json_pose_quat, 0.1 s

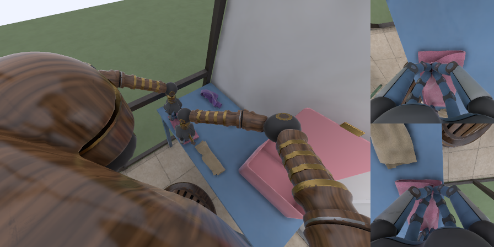R 421 278 831, 0 0 -100, -30 96 0, 3, tips 0 -10 181, 13 3 179, 1 13 180, -12 -2 181. L 532 460 830, 0 0 -100, 96 29 0, 11, tips 0 11 179, 12 -5 179, -1 -20 175, -15 -2 179. Base. Head 35 58. Camera 93 45 1684, 43 30 -85, 57 -82 0
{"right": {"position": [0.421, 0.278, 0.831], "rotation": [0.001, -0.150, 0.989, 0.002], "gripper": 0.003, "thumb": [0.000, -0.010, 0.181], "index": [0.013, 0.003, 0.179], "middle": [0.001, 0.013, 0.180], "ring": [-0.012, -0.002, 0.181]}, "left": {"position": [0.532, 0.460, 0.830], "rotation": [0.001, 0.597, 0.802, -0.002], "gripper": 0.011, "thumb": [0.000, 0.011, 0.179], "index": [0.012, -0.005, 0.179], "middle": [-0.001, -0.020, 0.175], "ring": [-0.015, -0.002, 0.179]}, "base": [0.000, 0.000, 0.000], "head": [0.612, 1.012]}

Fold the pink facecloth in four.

{"right": {"position": [0.419, 0.277, 0.828], "gripper": 0.000, "thumb": [0.000, 0.001, 0.174], "index": [0.000, 0.000, 0.173], "middle": [0.000, -0.002, 0.172], "ring": [0.006, 0.000, 0.171]}, "left": {"position": [0.531, 0.461, 0.826], "gripper": 0.001, "thumb": [0.000, 0.003, 0.175], "index": [0.000, 0.000, 0.172], "middle": [0.000, -0.017, 0.173], "ring": [-0.003, 0.000, 0.173]}, "head": [0.611, 1.012]}
